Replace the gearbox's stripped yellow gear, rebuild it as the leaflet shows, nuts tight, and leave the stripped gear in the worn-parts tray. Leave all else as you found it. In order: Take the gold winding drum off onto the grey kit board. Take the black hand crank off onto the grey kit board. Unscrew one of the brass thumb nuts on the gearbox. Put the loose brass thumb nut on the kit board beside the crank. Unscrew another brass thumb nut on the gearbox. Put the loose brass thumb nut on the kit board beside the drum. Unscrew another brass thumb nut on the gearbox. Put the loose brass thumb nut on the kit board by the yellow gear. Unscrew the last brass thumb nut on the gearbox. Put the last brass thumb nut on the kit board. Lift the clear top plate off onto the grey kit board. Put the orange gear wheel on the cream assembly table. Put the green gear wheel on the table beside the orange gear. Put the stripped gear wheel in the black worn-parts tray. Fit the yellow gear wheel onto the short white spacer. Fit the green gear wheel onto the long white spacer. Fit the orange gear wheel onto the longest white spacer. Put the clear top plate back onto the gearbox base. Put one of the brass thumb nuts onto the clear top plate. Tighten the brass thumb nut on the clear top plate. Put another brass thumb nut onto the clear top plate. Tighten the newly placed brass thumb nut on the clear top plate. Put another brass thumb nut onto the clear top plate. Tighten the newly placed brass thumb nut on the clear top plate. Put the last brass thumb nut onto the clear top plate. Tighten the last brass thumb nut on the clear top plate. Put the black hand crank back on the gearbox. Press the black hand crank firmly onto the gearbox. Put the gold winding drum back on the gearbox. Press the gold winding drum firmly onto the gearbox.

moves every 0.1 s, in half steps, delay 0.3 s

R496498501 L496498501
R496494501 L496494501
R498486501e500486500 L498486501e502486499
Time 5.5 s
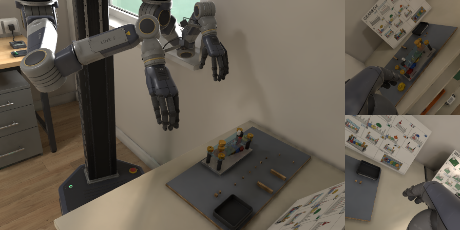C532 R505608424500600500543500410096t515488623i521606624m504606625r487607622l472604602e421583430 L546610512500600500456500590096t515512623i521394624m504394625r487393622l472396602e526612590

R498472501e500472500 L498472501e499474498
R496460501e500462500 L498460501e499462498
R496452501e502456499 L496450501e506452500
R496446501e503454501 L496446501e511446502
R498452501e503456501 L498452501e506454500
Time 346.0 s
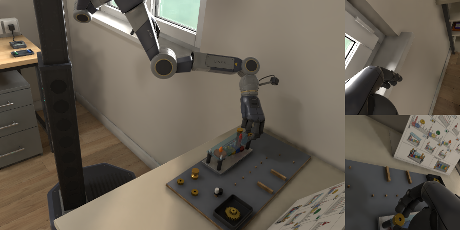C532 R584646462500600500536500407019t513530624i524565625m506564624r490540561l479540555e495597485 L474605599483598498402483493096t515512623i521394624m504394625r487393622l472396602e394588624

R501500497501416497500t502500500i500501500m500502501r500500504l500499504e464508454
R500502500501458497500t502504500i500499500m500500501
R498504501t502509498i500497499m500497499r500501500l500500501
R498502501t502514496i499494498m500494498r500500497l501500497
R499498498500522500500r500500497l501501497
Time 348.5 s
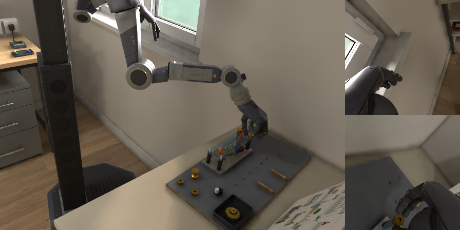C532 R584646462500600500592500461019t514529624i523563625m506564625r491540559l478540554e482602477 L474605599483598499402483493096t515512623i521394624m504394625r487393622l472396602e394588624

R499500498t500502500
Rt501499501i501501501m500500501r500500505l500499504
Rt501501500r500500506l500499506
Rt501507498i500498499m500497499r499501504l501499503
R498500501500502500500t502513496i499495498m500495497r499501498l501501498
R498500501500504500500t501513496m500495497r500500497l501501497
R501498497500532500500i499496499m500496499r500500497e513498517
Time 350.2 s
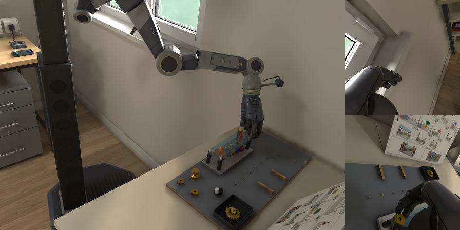C532 R584646462500600500493500400015t513532623i523562625m506562625r490541558l478541553e507590488 L475605599483598498402483493096t515512623i521394624m504394625r487393622l472396602e394588624

R497496499500392500500
R499498498499392498500e427528469
R501498497499394498500e444516452
R501500497501420497500t501500500i500501500r500500507l501499506e466506455
R497504499501464497500t502506499i500499500m500498500r500500505l501499505
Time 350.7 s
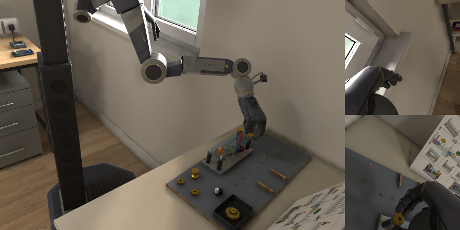C532 R584646462499600501564501423019t514529624i523564625m506564625r490540559l478540554e487601481 L474605599483598499402483492096t515512623i521394624m504394625r487393622l472396602e394588624

Rt502511497i500496499m500496498r500501501l501500501
Rt502514497i500495499m500495498r500500497
R502498499500524500500r500500497
R501496497500566500500i499496499m500496499r500500497l500500498e529494534
R501496497500596500500t501512497i499495499m500495499l500500498
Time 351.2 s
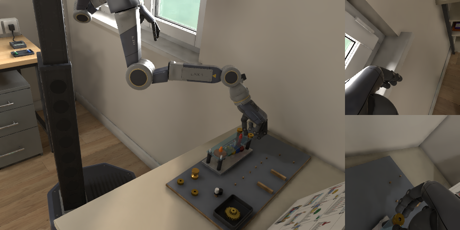C532 R584646462500600500592500460016t515531623i523562625m506562624r490541563l479539557e482602476 L474605599483598499402483493096t515512623i521394624m504394625r487393622l472396602e394588624

R500496500500608500500t502513496r500500497l500501498
R500496500499610498500r500501497l500501498
R500498500499610498500l500501498
R498498501498590501500t502507498i500497499m500497499r500500499l500500499
R499498498498546501500t500501500i500500499m500499500r500499501l500499501
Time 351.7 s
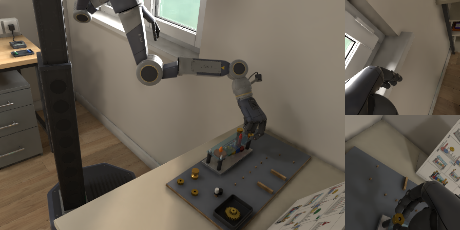C532 R584646462500600501541501409014t514532624i524562625m507561625r490540559l479540554e496597484 L474606599483598498402483493096t515512623i521394624m504394625r487393622l472396602e394588624

R499500496500492500500t500498500i500502500m500501500
R497498499500436500500t501497500i500503500m500503500
R497496499500402500500r500500501
R497496499500392500500
R499496498500392500500m500501500r500500501l500500501
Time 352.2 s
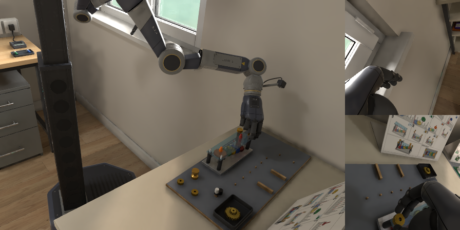C532 R584646462500600500505500400018t513530624i524563625m507562625r491540559l478540554e501594485 L474605599483598498402483493096t515512623i521394624m504394625r487393622l472396602e394588624

R499500498500396500500t500499500m500501500r500500503l500500502e444518463
R500502500499414498500i500501500r500500504l501499503e463508456
R499502498501454497500t501499501i500501501r500500504
R499500498r499501503l501499502
R498500501500498500500m500501500r500500502l500500502
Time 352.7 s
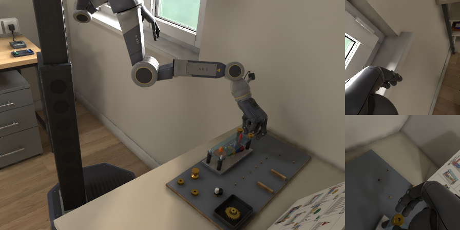C532 R584646462499600500586501449021t514529624i524565625m507565625r491540561l478540555e482602477 L474605599483598499402483492096t515512623i521394624m504394625r487393622l472396602e394588624

Rr500500502
Rr500500501
R497500499l500500501
hold
R497502499
